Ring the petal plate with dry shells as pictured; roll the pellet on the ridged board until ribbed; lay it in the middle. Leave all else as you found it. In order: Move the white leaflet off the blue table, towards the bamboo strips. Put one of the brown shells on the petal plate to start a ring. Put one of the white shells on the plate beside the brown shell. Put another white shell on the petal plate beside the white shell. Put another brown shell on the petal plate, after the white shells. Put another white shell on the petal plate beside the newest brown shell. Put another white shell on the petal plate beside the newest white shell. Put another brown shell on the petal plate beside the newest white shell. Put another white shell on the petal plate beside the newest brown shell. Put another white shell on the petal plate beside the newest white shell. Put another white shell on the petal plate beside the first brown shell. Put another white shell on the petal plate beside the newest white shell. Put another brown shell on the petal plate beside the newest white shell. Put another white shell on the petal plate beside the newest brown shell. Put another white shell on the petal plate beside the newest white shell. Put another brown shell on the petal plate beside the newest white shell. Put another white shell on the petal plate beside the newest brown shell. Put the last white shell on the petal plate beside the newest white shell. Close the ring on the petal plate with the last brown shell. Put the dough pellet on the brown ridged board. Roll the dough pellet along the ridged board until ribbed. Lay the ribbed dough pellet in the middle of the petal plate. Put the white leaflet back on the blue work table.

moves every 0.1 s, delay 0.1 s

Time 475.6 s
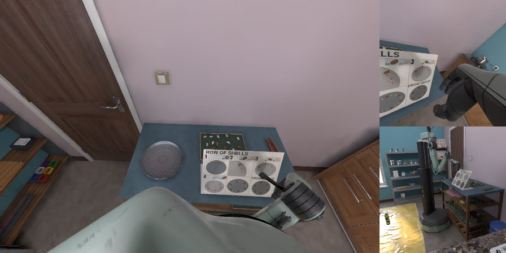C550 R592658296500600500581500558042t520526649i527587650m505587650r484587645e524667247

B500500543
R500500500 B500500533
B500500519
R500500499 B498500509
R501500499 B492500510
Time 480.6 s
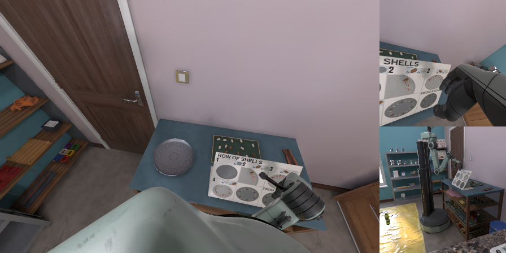C550 R592659295500600500581500558042t520526649i527587650m505587650r484587645e523667246

B487500481
B494500488
B498500486
B498500473
R502501500 B497500460
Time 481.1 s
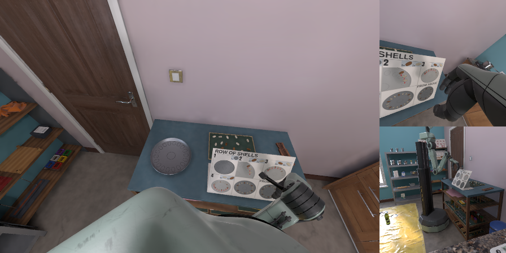C550 R592659295500600500581500558042t520526649i527587650m505587650r484587645e522667246

B496500455
B496500458
B497500468
R501501503 B499500482
B502500490
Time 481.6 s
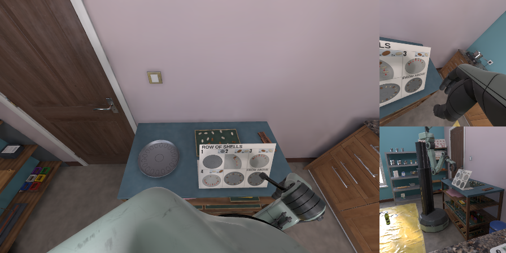C550 R592658295500600500581500558042t520526649i527587650m505587650r484587645e524667247

B508500485
B513500477
B514500476
B509500485
B506500500
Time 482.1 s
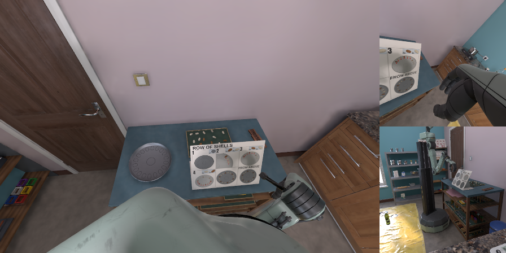C550 R592659295499600500581500558042t520526649i527587650m505587650r484587645e522667246

B508500516
B511500523
B510500519
hold
hold
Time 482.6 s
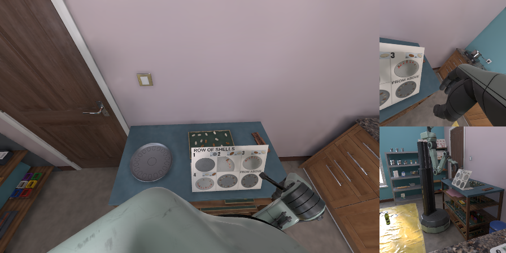C550 R592659295500600500581500558042t520526649i527587650m505587650r484587645e522667246

hold
hold
R500500501
hold
hold
